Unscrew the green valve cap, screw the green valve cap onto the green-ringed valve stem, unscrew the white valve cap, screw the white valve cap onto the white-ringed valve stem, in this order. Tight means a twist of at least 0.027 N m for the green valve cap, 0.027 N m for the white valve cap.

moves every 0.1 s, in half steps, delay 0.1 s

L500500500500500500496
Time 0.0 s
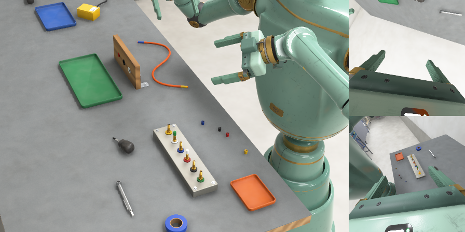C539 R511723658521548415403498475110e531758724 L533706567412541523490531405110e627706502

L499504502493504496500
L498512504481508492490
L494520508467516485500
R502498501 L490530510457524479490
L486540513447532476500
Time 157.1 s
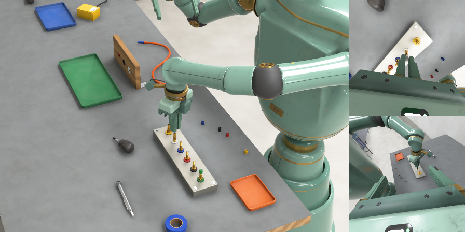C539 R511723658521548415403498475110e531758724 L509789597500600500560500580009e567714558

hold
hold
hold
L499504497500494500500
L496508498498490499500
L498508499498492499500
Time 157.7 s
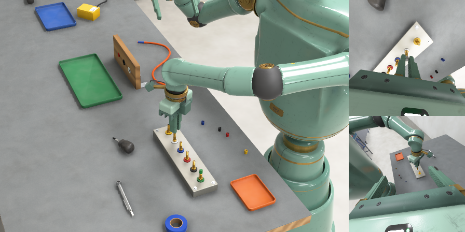C539 R511723658521548415403498475110e531758724 L509790597500600500557500582009e567715558

L500506500
L502506501
L500504500
L500504500
L502504501500508500500
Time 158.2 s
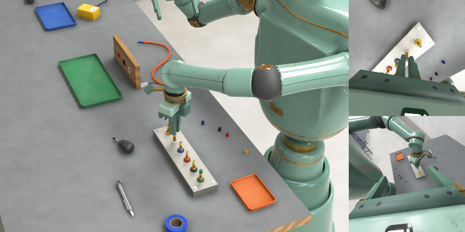C539 R511723658521548415403498475110e531758724 L509791597501600499555500583009e567716559

L502504501502544501500
L500504500502584501500
L500504500500602500500
L502504501500606500500
L502504501500608500500
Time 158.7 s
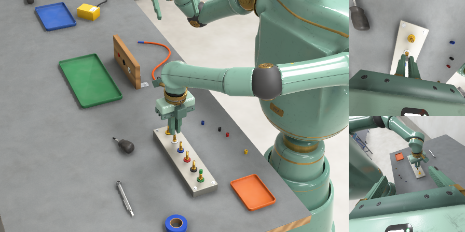C539 R511723658521548415403498475110e531758724 L509792597500600500593500536009e567715559

L502504501500608500500
L502504501499608502500
L502504501500608500500
L502504501500608500500
L502504501500606500500
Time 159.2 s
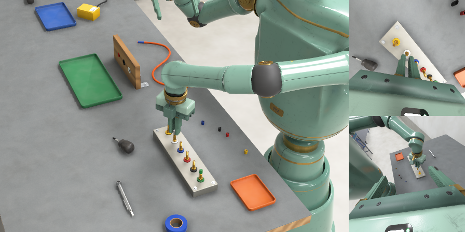C539 R511723658521548415403498475110e531758724 L509792597501600500581499441009e567714560

L502504501500606500500
L502504501500608500500
L502502501500608500500
L502504501500608500500
L502504501500608500500
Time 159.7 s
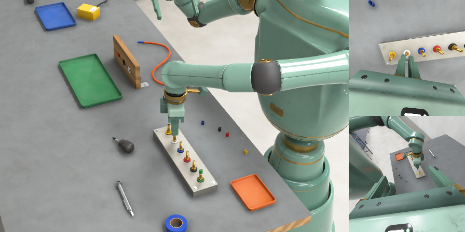C539 R511723658521548415403498475110e531758724 L509792597500600499494499400009e567713560

L503504499500608500500
L503504499501608498500
L503504499501606498500
L503504499500606500500
L503504499500608500500
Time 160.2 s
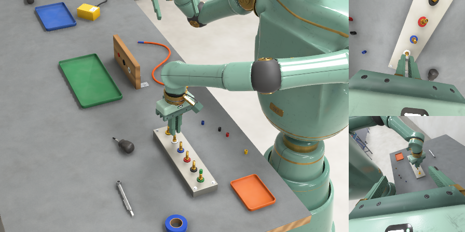C539 R511723658521548415403498475110e531758724 L509792597500600500413500451009e566712561

L503504499500608500500
L503504499500608500500
L503504499500608500500
L503502499499608497500
L503502499498608499500
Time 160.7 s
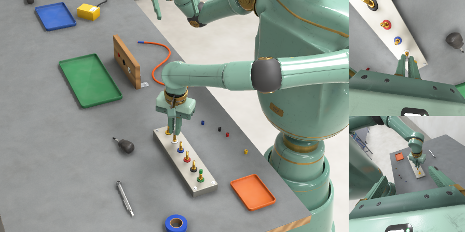C539 R511723658521548415403498475110e531758724 L509792597500600500412500547009e566711561

L503504499500606500500
L503504499500606500500
L503504499498602499500
L503504499498576499500
L501502498501546498500
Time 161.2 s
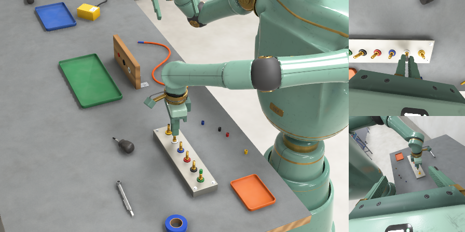C539 R511723658521548415403498475110e531758724 L509792597500600499487501599009e566711561

L501502498501522498500
L503502499500508500500
hold
hold
L503502499498500499510
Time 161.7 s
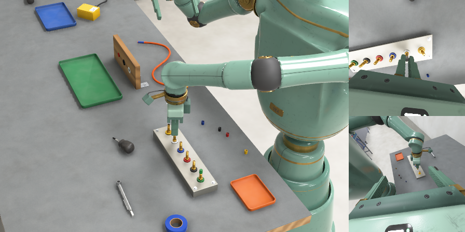C539 R511723658521548415403498475110e531758724 L509792597500600500502500600009e566711561

hold
hold
hold
L500500500500492500500
L500500500500454500500
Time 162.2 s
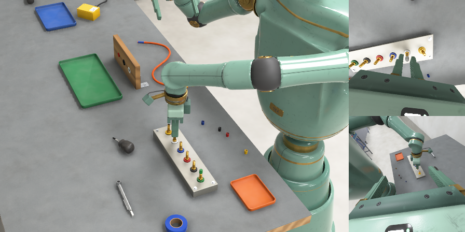C539 R511723658521548415403498475110e531758724 L509792597500600499501501600019e566711562

L502500501500412500500
L502498501500392500500
L501498498500390500500
L501500498500388500500
L500500500502388501500
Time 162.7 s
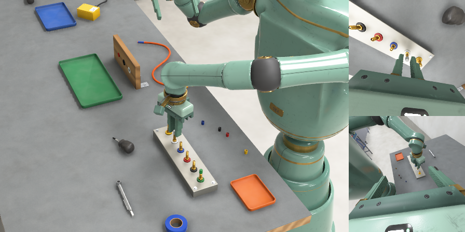C539 R511723658521548415403498475110e531758724 L509792597501600499425501567019e566711562

L502498501502390501500
L502498501500390500500
L500500500500388500500
L499500502500390500500
L500498500500390500500
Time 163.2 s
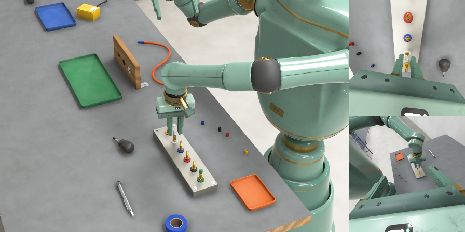C539 R511723658521548415403498475110e531758724 L509792597501600500405501469019e566712561

L502498501500388500500
L502500501500388500500
L500500500500390500500
L500498500500390500500
L500498500500388500500
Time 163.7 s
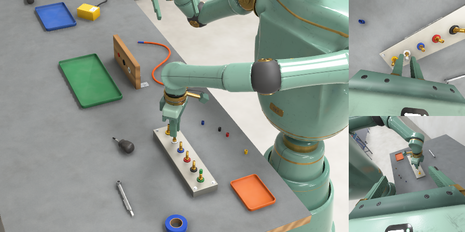C539 R511723658521548415403498475110e531758724 L509792597500600500479500402019e566712561

L502498501500388500500
L503500499500390500500
L501500498500390500500
L500500500501388498500
L502498501501388498500
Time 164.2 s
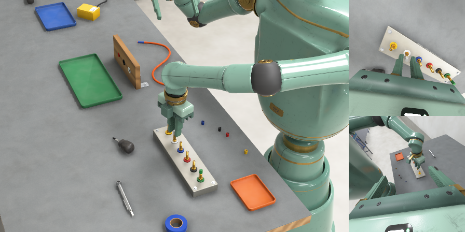C539 R511723658521548415403498475110e531758724 L509792597500600500574500433019e567713560

L502498501500390500500
L500498500498390499500
L500500500498390499500
L500500500500388500500
L501498498500392500500
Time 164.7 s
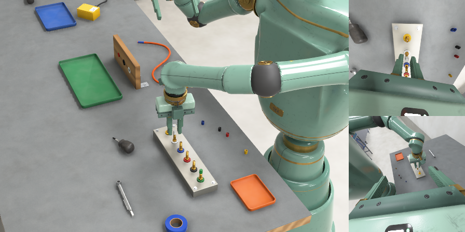C539 R511723658521548415403499475110e531758724 L509792597500600499595500531019e567714560

L503498499500416500500
L502500501500442500500e502510496
L502500501500470500500
hold
L500498500
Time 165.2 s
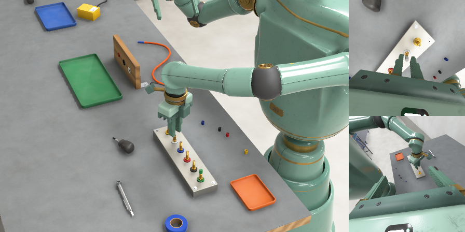C539 R511723658521548415403498475110e531758724 L509792597501600499563500578019e567716559

hold
L500498500500500500489
hold
hold
hold
L500500500500508500497
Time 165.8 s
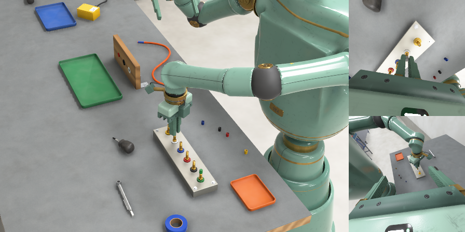C539 R511723658521548415403499475110e531758724 L509792597501600499563500578009e567716559

L500500500500546500500
L500500500500588500500
L500500500502608501500
L500500500502612501500
L500500500499610502500
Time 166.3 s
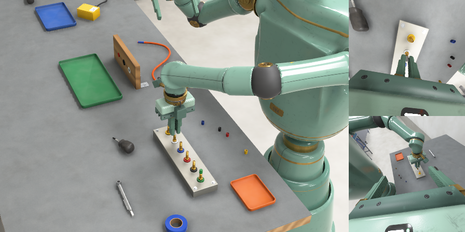C539 R511723658521548415403498475110e531758724 L509792597501600500594499533009e567715560

L500500500499610502500
L500500500500612500500
L500500500500612500500
L500500500499612502500
L500500500499612502500
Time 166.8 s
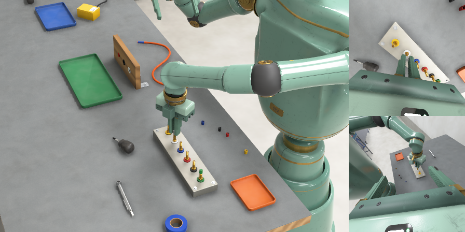C539 R511723658521548415403499475110e531758724 L509792597501600500576499435009e567714560

L500500500500610500500
L500500500500610500500
L500500500502610501500
L500500500502612501500
L500500500500612500500
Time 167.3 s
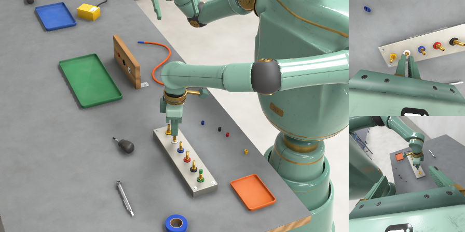C539 R511723658521548415403498475110e531758724 L509792597501600500482500402009e566713561

L500500500499612502500
L500500500499610502500
L500500500500610500500
L500500500500610500500
L500500500502610501500
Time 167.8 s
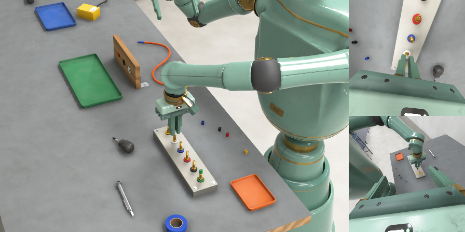C539 R511723658521548415403498475110e531758724 L509792597501600499406501466009e566712561

L500500500502612501500
L500500500500612500500
L500500500500610500500
L501500498500610500500
L501500498500610500500
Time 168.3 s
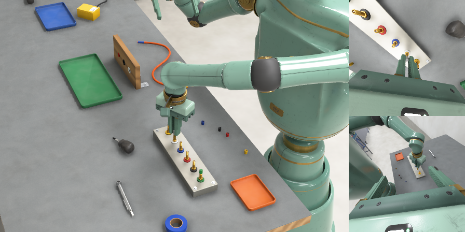C539 R511723658521548415403498475110e531758724 L509792597501600500424501564009e566711562

L501500498500606500500
L501500498500580500500
L501500498500548500500
L501500498500520500500
hold
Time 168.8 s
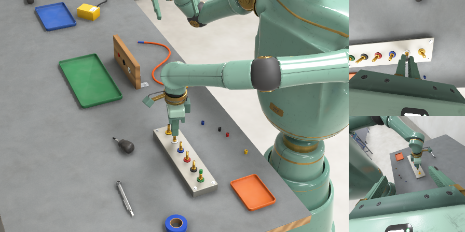C539 R511723658521548415403498475110e531758724 L509792597501600500494500600009e566711562

hold
L501500498500500500510
hold
L502500501
hold
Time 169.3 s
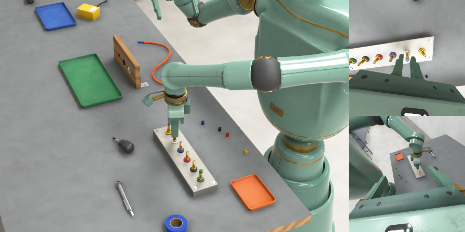C539 R511723658521548415403498475110e531758724 L509792597501600500496500600019e566711561

L501498503499492502500
L500498500500454500500
L500498500500412500500
L502500501500392500500
L502500501500388500500
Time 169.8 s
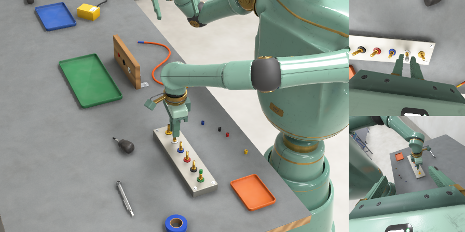C539 R511723658521548415403498475110e531758724 L509792597501600500463500593019e566711562

L502498501500390500500
L502498501500390500500
L500498500500388500500
L500500500500388500500
L500500500500390500500
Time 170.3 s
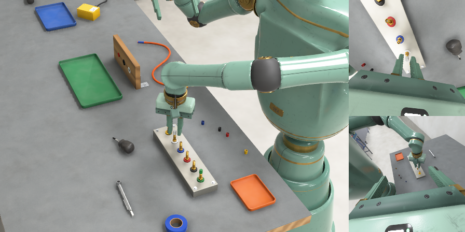C539 R511723658521548415403498475110e531758724 L509792597501600500401501514019e566711561

L502498501500390500500
L500498500500388500500
L500498500500388500500
L502500501500390500500
L503500499500390500500
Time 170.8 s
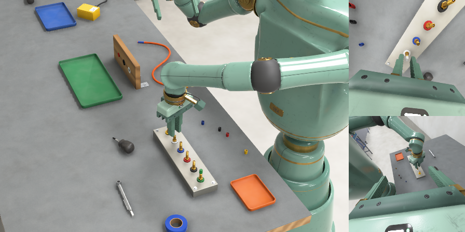C539 R511723658521548415403498475110e531758724 L509792597501600500438501422019e566712561

L500498500500390500500
L500498500500390500500
L500500500500388500500
L503500499500388500500
L503498499498390499500
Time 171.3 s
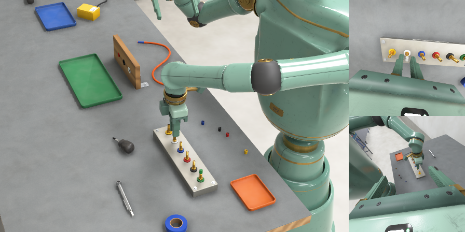C539 R511723658521548415403498475110e531758724 L509792597500600500536500407019e567713560

L500498500498390499500
L500500500500388500500
L502500501500388500500
L502498501500390500500
L500498500500390500500
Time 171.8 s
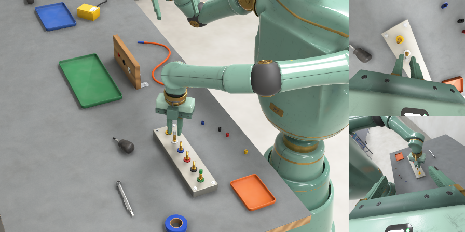C539 R511723658521548415403498475110e531758724 L509792597500600500599500485019e567713560

L501500498500390500500e501512494
L501500498500394500500
L502498501500420500500
L502498501500448500500
L502500501500476500500
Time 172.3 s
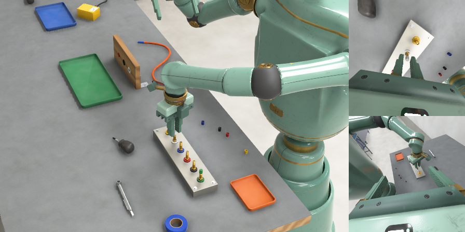C539 R511723657521548415403499475110e530758724 L509792597500600499570500571019e567715559

hold
L500500500500500500500
hold
L502498501500500500489
hold
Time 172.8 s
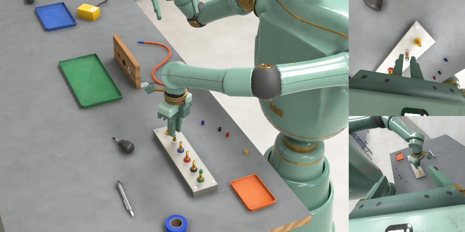C539 R511723658521548415403498475110e531758724 L509792597500600499562500579019e567716559

hold
hold
L500498500500508500500
L500498500500546500500
L500498500500588500500
L500498500500608500500
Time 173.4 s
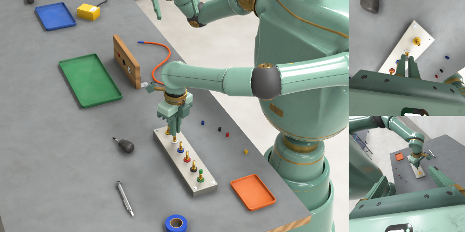C539 R511723658521548415403498475110e531758724 L509792597501600499573500569009e567715559

L500498500500612500500
L502498501502610501500
L502498501502610501500
L502498501500610500500
L502498501499612502500
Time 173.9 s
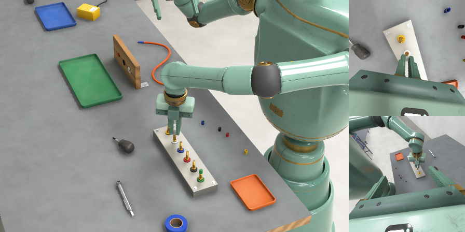C539 R511723657521548415403499475110e531758724 L509792597501600500596500473009e567714560

L502498501499612502500
L502498501500610500500
L502498501500610500500
L502500501500612500500
L502500501500612500500
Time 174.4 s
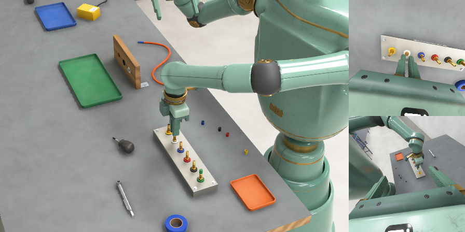C539 R511723658521548415403499475110e531758724 L509792597500600500526500403009e566713560

L502500501500610500500
L502500501500610500500
L502500501500612500500
L500500500500612500500
L500500500500610500500
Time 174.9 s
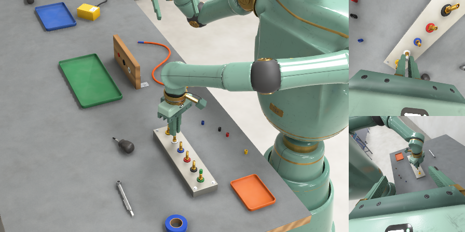C539 R511723658521548415403499475110e531758724 L509792597501600500429500430009e566712561

L500500500500610500500
L500500500502612501500
L500500500502612501500
L500500500500610500500
L500500500500610500500
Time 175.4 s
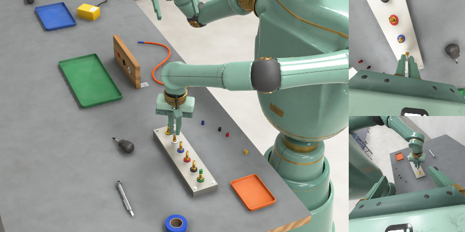C539 R511723658521548415403498475110e531758724 L509792597501600500404500526009e566711561

L500500500500612500500
L500500500500612500500
L500500500500606500500
L500500500500578500500
L500500500499548502500
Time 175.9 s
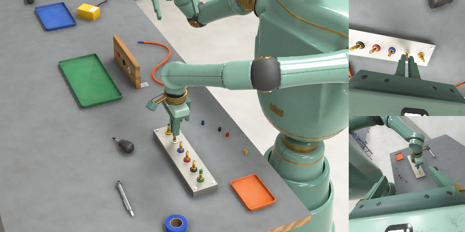C539 R511723658521548415403498475110e531758724 L509792597501600500473501596009e566711562

L500500500499522502500
L500500500500506500500
hold
hold
L500500500500500500510
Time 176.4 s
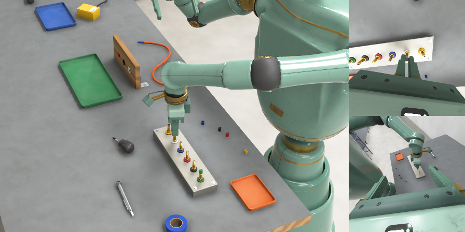C539 R511723658521548415403498475110e531758724 L509792597501600499495501600009e566711562

hold
hold
hold
L502498501500492500500
L502498501500454500500
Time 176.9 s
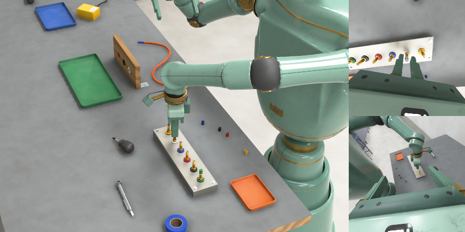C539 R511723658521548415403499475110e531758724 L509792597501600499495501600019e566711562

L500498500500412500500
L500500500500392500500
L502500501500388500500
L502500501500390500500
L502498501500390500500
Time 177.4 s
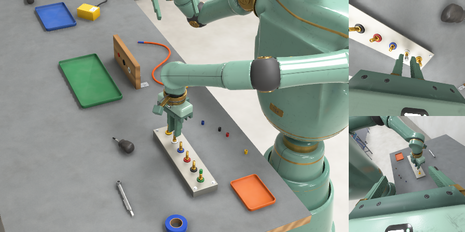C539 R511723658521548415403498475110e531758724 L509792597501600499428501569019e566711562

L500498500500388500500
L500500500500388500500
L500500500500390500500
L500498500500390500500
L503498499499390502500
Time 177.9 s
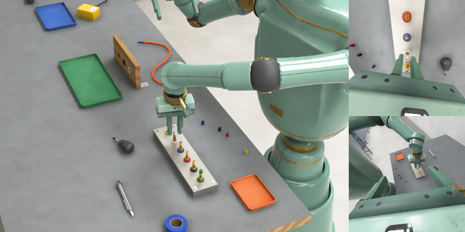C539 R511723658521548415403498475110e531758724 L509792597501600500404501472019e566712562

L503500499499388502500
L500500500500388500500
L500500500501390498500
L502498501500390500500
L502498501500390500500
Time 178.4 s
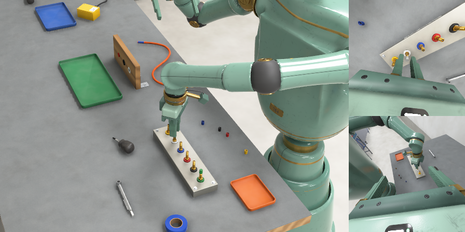C539 R511723658521548415403498475110e531758724 L509793597501600500476500403019e566712561

L500498500500388500500
L500500500500388500500
L500500500498390499500
L503500499498390499500
L503500499500388500500
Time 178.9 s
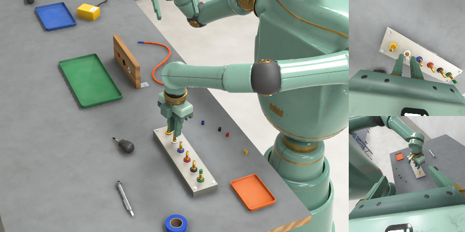C539 R511723658521548415403498475110e531758724 L509792597500600500572500430019e566713561

L500500500500388500500
L500498500500388500500
L502498501500390500500
L502500501500390500500
L503500499500394500500e503514495
